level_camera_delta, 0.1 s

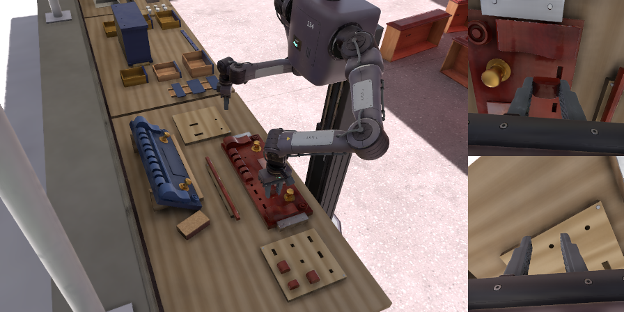R -25 1033 1475, 0 100 1, -7 1 -100, 37. L 156 1039 918, 0 100 0, -93 0 -38, 33. Base. Camera 1137, 1 68 73, 100 -1 0

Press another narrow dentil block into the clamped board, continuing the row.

R500500500 L466500551500500500467 B500500500
